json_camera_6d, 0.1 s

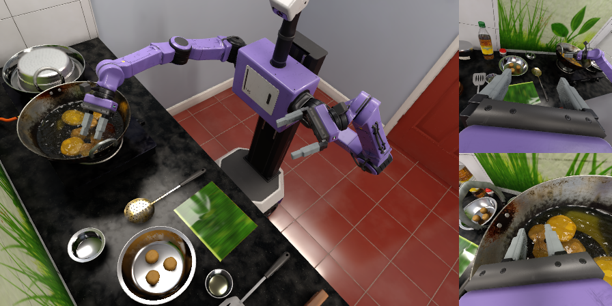R -456 -63 999, -28 96 -5, -96 -28 7, 38. L 158 -40 818, -93 37 6, -31 -85 43, 94. Camera 1033, 12 -59 -80
{"right": {"position": [-0.456, -0.063, 0.999], "rotation": [-0.053, -0.063, -0.997, -0.957, -0.280, 0.068], "gripper": 0.038}, "left": {"position": [0.158, -0.040, 0.818], "rotation": [-0.215, -0.381, -0.899, -0.308, -0.847, 0.432], "gripper": 0.094}}

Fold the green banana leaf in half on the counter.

{"right": {"position": [-0.436, -0.112, 0.978], "rotation": [-0.053, -0.063, -0.997, -0.958, -0.279, 0.068], "gripper": 0.038}, "left": {"position": [0.158, -0.040, 0.818], "rotation": [-0.215, -0.381, -0.899, -0.309, -0.847, 0.433], "gripper": 0.094}}
